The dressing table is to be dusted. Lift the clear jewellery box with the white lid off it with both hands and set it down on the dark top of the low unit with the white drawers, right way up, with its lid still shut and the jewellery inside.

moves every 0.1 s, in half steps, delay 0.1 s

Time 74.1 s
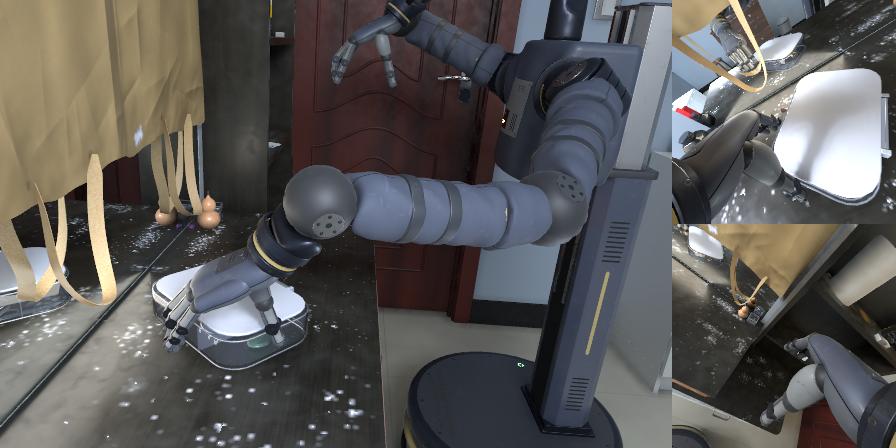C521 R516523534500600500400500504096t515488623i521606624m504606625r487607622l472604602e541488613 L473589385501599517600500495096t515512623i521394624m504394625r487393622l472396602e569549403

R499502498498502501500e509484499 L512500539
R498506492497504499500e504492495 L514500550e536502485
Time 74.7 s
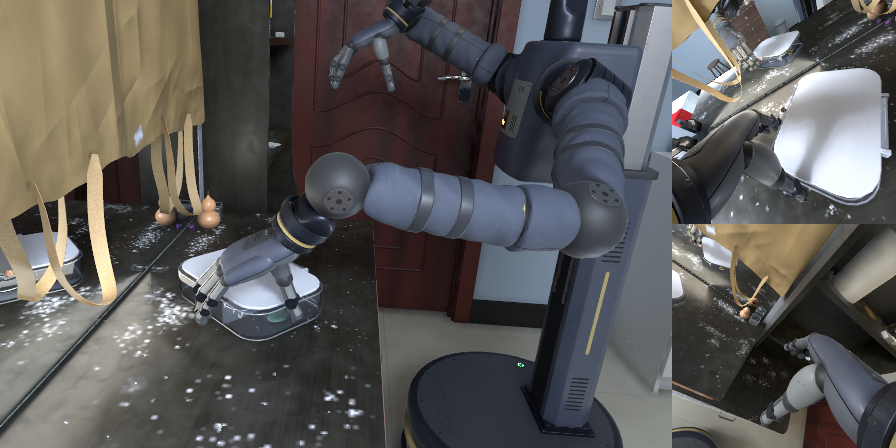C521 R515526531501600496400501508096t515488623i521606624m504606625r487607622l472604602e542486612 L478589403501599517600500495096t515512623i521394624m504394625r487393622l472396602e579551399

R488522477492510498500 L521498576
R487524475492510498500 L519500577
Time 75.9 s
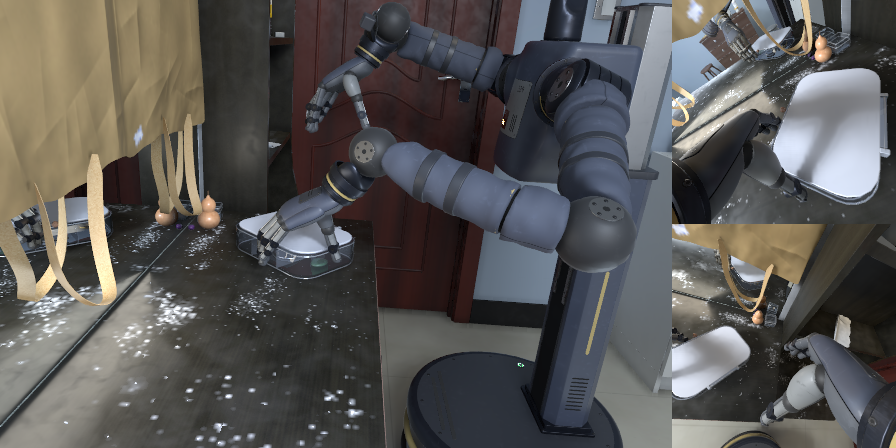C521 R502545509505596472407515534096t515488623i521606624m504606625r487607622l472604602e533498595 L491589450501599517600500496096t515512623i522395624m504394625r487393622l472396602e584556400

R466534464487514498500 L504498514
R466534467488514496500 L502490499
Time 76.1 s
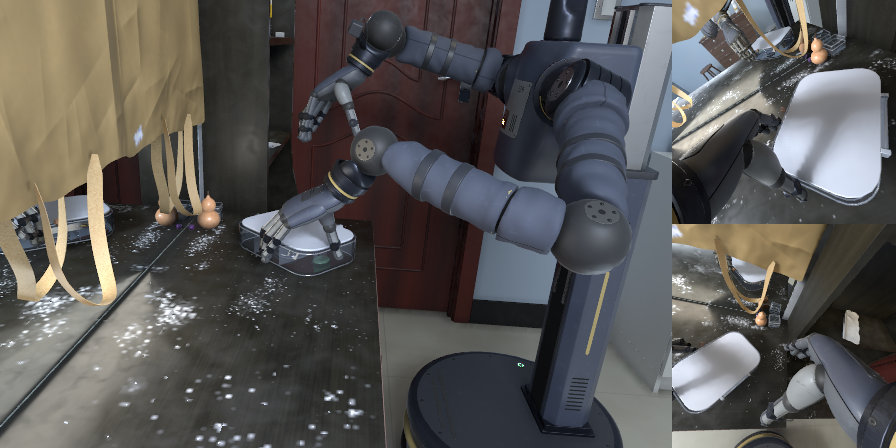C521 R498549505504594467409517538096t515488623i521606624m504606625r487607622l472604602e532502592 L491589452501599517600500496096t515512623i521394624m504394625r487393622l472396602e583557400

R466532467488514496500 L501480478501502502500
R464530468487514498500 L515466467501510506500i500498499
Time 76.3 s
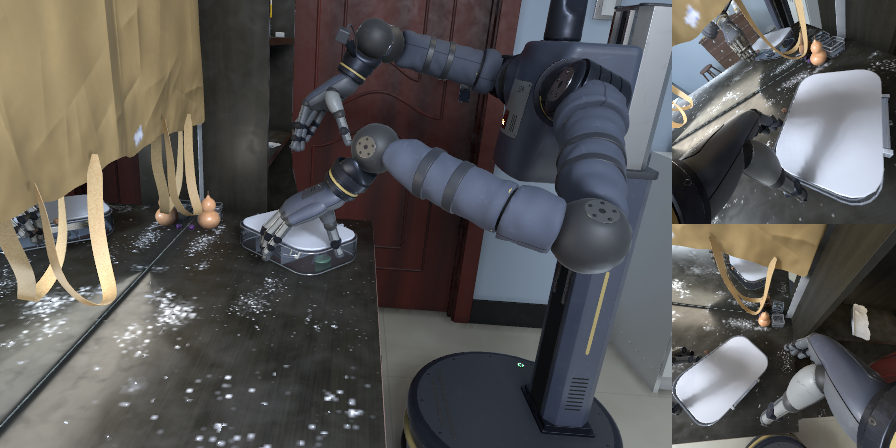C521 R495552502504593464411520541096t515488623i521606624m504606625r487607622l472604602e531505589 L492588452501599517600500496096t515512623i521396625m504394625r487393622l472396602e583557400

R464530468487514498500 L537454465505520511500
R471524476492510498500 L545456474506522513500
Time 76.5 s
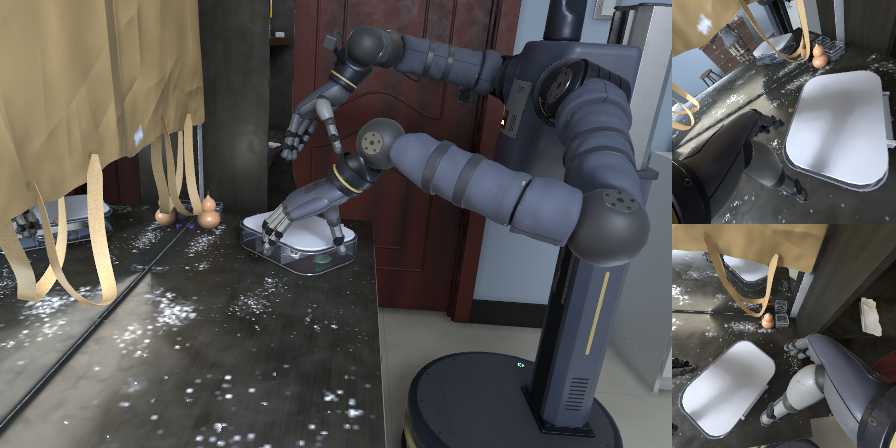C521 R490556497503591458414524546096t515488623i521606624m504606625r487607622l472604602e530508585 L494583447498598518599503490096t515512623i521397625m504394625r487393622l472396602e586553397

R482514485494506499500 L540468489504516510500e550406467
R486510492494506499500 L532480499502512508500e532382476
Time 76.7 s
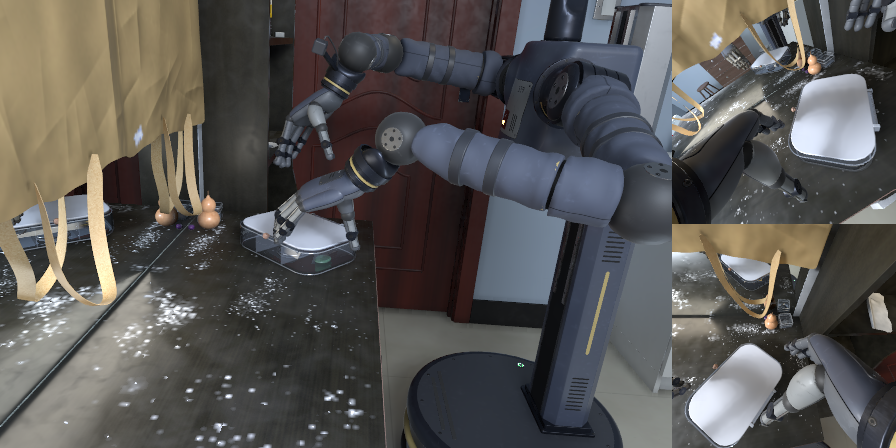C521 R487558495502590456416526548096t515488623i521606624m504606625r487607622l472604602e529510582 L499579445495598520598509483096t515512623i521398625m504394625r487393622l472396602e593543392

R488510491 L528484504501514506500e517338485
R488510491497504499500 L531484504501514506500e510332501
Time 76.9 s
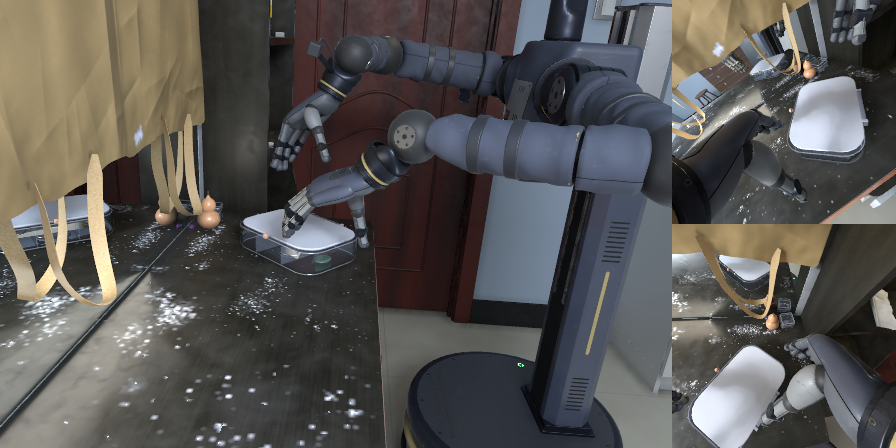C521 R486559494502589454417527549096t515488623i521606624m504606625r487607622l472604602e529512581 L502577445493598521597511478096t515512623i521398625m504394625r487393622l472396602e597530389

R488510491496504500500 L535484500502512508500e513370513
R484512489494506499500 L542484495504514510500
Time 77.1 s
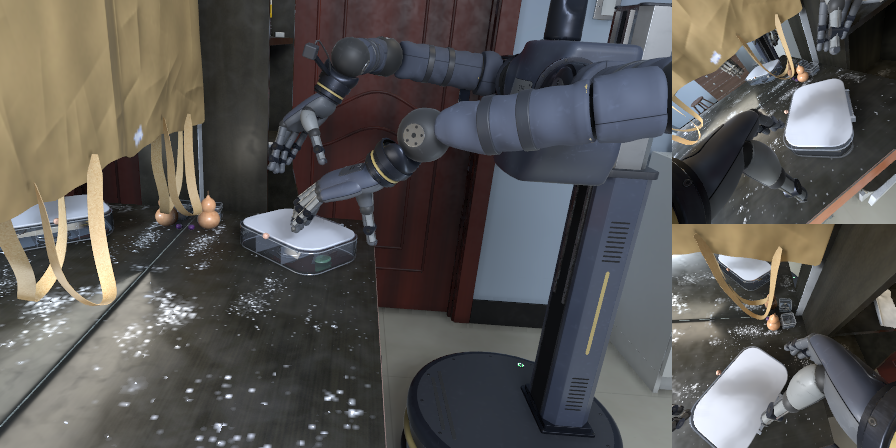C521 R484561493501588453418528550096t515488623i521606624m504606625r487607622l472604602e529512580 L506575445492597522595514473096t515512623i521398625m504394625r487393622l472396602e598511389

R482512485494506499500 L550488497505518511500
R482514485494506499500 L553490498505518511500
